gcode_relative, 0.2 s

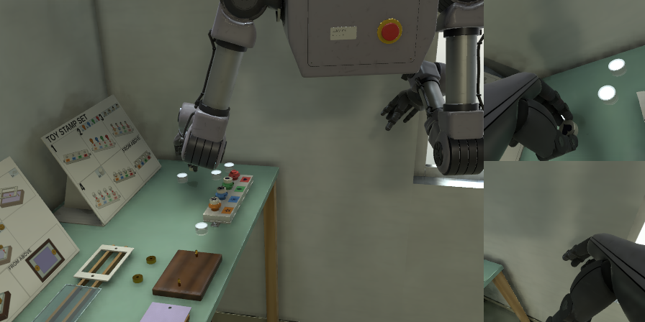R 361 -178 232, 10 57 -82, 98 -19 -1, 96, tips 15 -12 123, 26 105 124, 5 106 125, -16 106 122, -40 102 103. L 436 408 80, -1 1 -100, -96 -29 1, 20, tips 15 -27 124, 22 -62 126, 5 -63 125, -12 -41 57, -27 -39 52. Base. Camera -1129 215 759, 92 2 -39, 1 -100 -4

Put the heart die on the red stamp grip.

T2 G91 G1 X1.2 Y-26.1 Z0.6 A0.0 B-0.1 C-13.6 S5.3
